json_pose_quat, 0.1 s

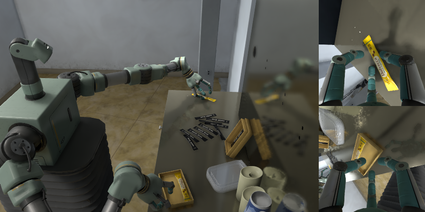R 489 -139 66, 37 44 -82, -84 -21 -50, 33, tips 0 -25 147, 21 12 147, -21 12 147. L 657 632 24, 62 -9 -78, -51 -80 -31, 43, tips 0 29 146, 26 -15 147, -26 -15 147. Camera 572 -762 858, -11 83 -55, 99 12 -3
{"right": {"position": [0.489, -0.139, 0.066], "rotation": [0.300, -0.778, 0.551, -0.027], "gripper": 0.033, "thumb": [0.000, -0.025, 0.147], "index": [0.021, 0.012, 0.147], "middle": [-0.021, 0.012, 0.147]}, "left": {"position": [0.657, 0.632, 0.024], "rotation": [0.062, -0.891, 0.306, -0.328], "gripper": 0.043, "thumb": [0.000, 0.029, 0.146], "index": [0.026, -0.015, 0.147], "middle": [-0.026, -0.015, 0.147]}}

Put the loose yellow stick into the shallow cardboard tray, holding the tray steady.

{"right": {"position": [0.489, -0.138, 0.066], "index": [0.021, 0.012, 0.146]}, "left": {"position": [0.657, 0.633, 0.024], "rotation": [0.063, -0.891, 0.307, -0.328], "gripper": 0.044, "thumb": [0.000, 0.030, 0.147]}}
